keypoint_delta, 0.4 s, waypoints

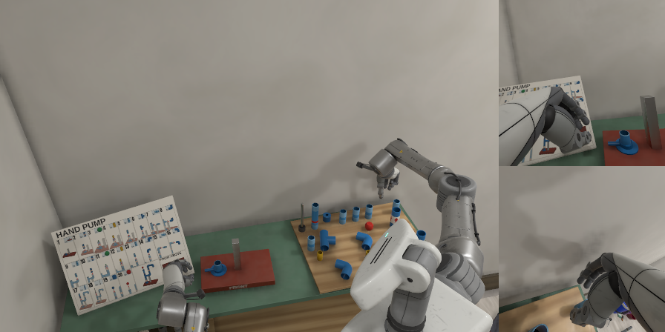R 472 1180 1426, 0 100 0, 60 0 80, 47, tips 13 19 135, 26 83 136, 6 83 135, -11 43 71. L -266 1160 1020, 24 72 65, 45 51 -74, 12, tips 16 -37 134, 26 -64 135, 6 -65 135, -11 -44 71. Base. Camera 1300, -3 58 81, 100 6 0

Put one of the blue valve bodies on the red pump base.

R512484462496500496502499503t500499500i500501500m500500500r500501500 L500500500502502497498498503t500500500i500500500m500500500r500500499 B500500500
